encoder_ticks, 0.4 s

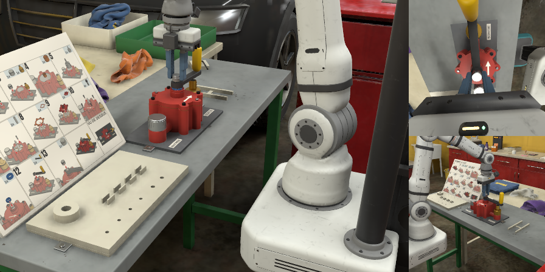R joints 17 6 115 0 59 73, 460 -119 128, 1 0 -100, -100 0 -1, 23. Torso joints 441. Camera -94 989 558, 35 -83 -44, -92 -40 1
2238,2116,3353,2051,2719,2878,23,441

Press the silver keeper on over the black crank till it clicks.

2239,2126,3362,2051,2702,2878,0,440
